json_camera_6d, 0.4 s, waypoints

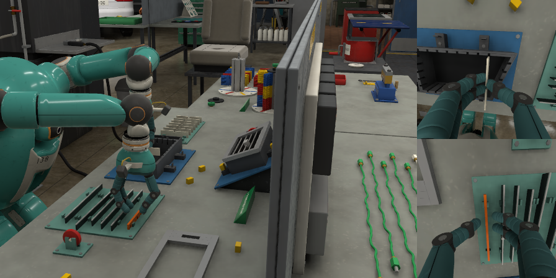R -171 157 1124, -6 94 33, -97 -13 20, 19, tips 0 -19 145, 12 17 147, -12 17 147. L -185 21 1395, 2 91 41, -23 40 -89, 0, tips 0 7 144, 12 -7 146, -12 -7 146. Base. Camera 554, 0 -95 -32
{"right": {"position": [-0.171, 0.157, 1.124], "rotation": [-0.232, 0.308, -0.923, -0.971, -0.127, 0.202], "gripper": 0.019, "thumb": [0.000, -0.019, 0.145], "index": [0.012, 0.017, 0.147], "middle": [-0.012, 0.017, 0.147]}, "left": {"position": [-0.185, 0.021, 1.395], "rotation": [0.974, 0.078, -0.214, -0.227, 0.404, -0.886], "gripper": 0.000, "thumb": [0.000, 0.007, 0.144], "index": [0.012, -0.007, 0.146], "middle": [-0.012, -0.007, 0.146]}, "base": [0.000, 0.000, 0.000]}

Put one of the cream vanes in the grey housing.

{"right": {"position": [-0.171, 0.157, 1.123], "rotation": [-0.232, 0.308, -0.923, -0.971, -0.127, 0.202], "gripper": 0.019, "thumb": [0.000, -0.019, 0.145], "index": [0.012, 0.018, 0.147], "middle": [-0.012, 0.018, 0.147]}, "left": {"position": [-0.183, 0.023, 1.396], "rotation": [0.971, 0.115, -0.211, -0.240, 0.405, -0.882], "gripper": 0.000, "thumb": [0.000, -0.016, 0.131], "index": [0.012, 0.013, 0.136], "middle": [-0.012, 0.013, 0.136]}, "base": [0.000, 0.000, 0.000]}
